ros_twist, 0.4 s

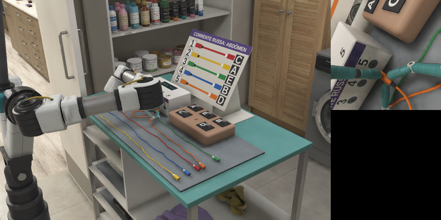R 675 -24 28, 76 0 -65, -65 0 -76, 13, tips 0 -15 166, 9 4 167, -12 6 166. Base. Camera -175 -1384 832, 48 75 -44, 83 -56 -4

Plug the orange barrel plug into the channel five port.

twist: {linear: {x: 0.005, y: -0.001, z: -0.004}, angular: {x: 0.01, y: -0.02, z: -0.02}}
gripper: {position: 0.001}
thumb: {thumb_x: 0.000, thumb_y: 0.000, thumb_z: 0.000}
index: {index_x: 0.000, index_y: 0.000, index_z: 0.000}
middle: {middle_x: 0.000, middle_y: 0.000, middle_z: 0.000}
cmd_vel: {linear: {x: 0.000, y: 0.000}, angular: {z: 0.000}}
